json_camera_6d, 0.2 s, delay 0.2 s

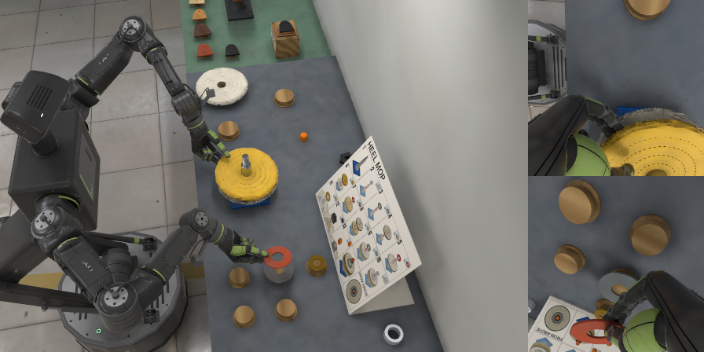R 1 223 1402, 99 15 -2, -7 58 81, 0, tips 14 40 124, 23 52 126, 7 57 124, -10 43 56, -22 42 51. L -128 -60 1621, 71 70 5, 36 -30 -88, 38, tips 15 -21 124, 24 -74 125, 6 -75 125, -10 -41 64, -22 -39 57. Base. Camera 2182, -2 -60 -80
{"right": {"position": [0.001, 0.223, 1.402], "rotation": [-0.130, 0.801, -0.585, -0.068, 0.581, 0.811], "gripper": 0.000, "thumb": [0.014, 0.040, 0.124], "index": [0.023, 0.052, 0.126], "middle": [0.007, 0.057, 0.124], "ring": [-0.010, 0.043, 0.056], "little": [-0.022, 0.042, 0.051]}, "left": {"position": [-0.128, -0.060, 1.621], "rotation": [0.601, -0.648, 0.467, 0.358, -0.304, -0.883], "gripper": 0.038, "thumb": [0.015, -0.021, 0.124], "index": [0.024, -0.074, 0.125], "middle": [0.006, -0.075, 0.125], "ring": [-0.010, -0.041, 0.064], "little": [-0.022, -0.039, 0.057]}, "base": [0.000, 0.000, 0.000]}

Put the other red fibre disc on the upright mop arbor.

{"right": {"position": [-0.023, 0.142, 1.424], "rotation": [0.162, 0.796, -0.584, -0.066, 0.599, 0.798], "gripper": 0.000, "thumb": [0.018, 0.059, 0.116], "index": [0.020, 0.039, 0.121], "middle": [0.006, 0.050, 0.121], "ring": [-0.010, 0.044, 0.056], "little": [-0.021, 0.041, 0.051]}, "left": {"position": [-0.172, -0.102, 1.656], "rotation": [0.524, -0.690, 0.500, 0.384, -0.333, -0.862], "gripper": 0.038, "thumb": [0.015, -0.020, 0.124], "index": [0.023, -0.073, 0.125], "middle": [0.006, -0.073, 0.125], "ring": [-0.010, -0.040, 0.066], "little": [-0.021, -0.039, 0.059]}, "base": [0.000, 0.000, 0.000]}
